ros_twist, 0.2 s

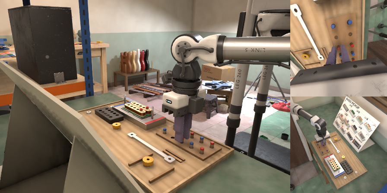R 630 -46 37, 0 0 -100, -100 2 0, 16. Camera 1039 274 316, -62 -71 -32, -76 65 1

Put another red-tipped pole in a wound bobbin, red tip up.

twist: {linear: {x: 0.000, y: 0.000, z: -0.008}, angular: {x: 0.00, y: 0.00, z: 0.00}}
gripper: {position: 0.016}
